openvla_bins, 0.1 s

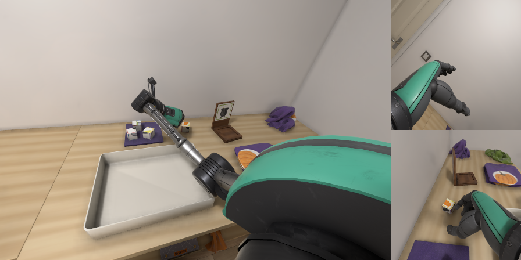R -103 -46 714, -15 31 94, 99 4 14, 30, tips 14 16 124, 15 78 125, 6 44 74, -10 41 66, -21 39 59. L -496 -132 0, 44 -52 73, 86 48 -17, 96, tips 15 12 123, 21 -106 124, 4 -106 125, -13 -107 122, -28 -104 102. Base. Head -48 31. Camera 1287, 11 -80 -59

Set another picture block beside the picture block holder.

107 130 119 129 119 120 80 128 128 128 128 128 128 128 128 128 128 128 128 128 128 128 128 128 128 128 128 128 255 128 128 128 128 128 128 128 128 128 128 128 128 128 128 128 128 128 128 128 128
